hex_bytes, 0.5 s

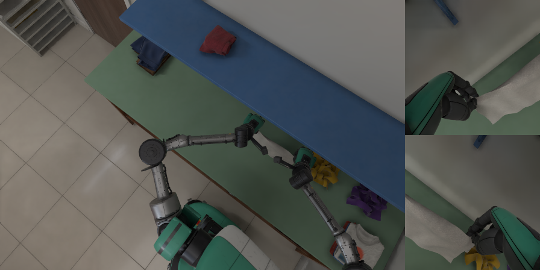R 411 1030 187, 7 99 10, 57 -13 81, 0, tips 9 54 118, 21 51 124, 4 64 125, -13 53 122, -28 55 109. L 236 1031 320, 8 99 10, -64 13 -76, 0, tips 16 -50 120, 23 -60 126, 4 -60 123, -12 -56 121, -28 -87 110. Base. Camera 1219, 0 96 27, 100 0 0

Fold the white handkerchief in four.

7737ED8037D57EE871FFF8008008008008008008008008008008008008008008008A677F81581282586FFFF800800800800800800800800800800800800800800800800800800
